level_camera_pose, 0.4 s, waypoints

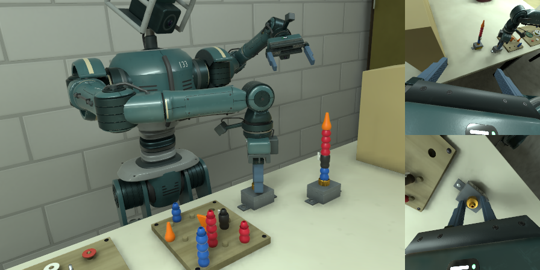R 108 336 683, -1 100 0, 9 0 100, 35. L 285 97 1036, 7 56 -82, -100 8 -3, 110. Base. Camera 1388, -2 29 96, 100 7 0
R527584421499600500509500600035 L571524509507556418400508497110 B500500500

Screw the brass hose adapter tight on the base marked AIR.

R527584421499600500508500600021
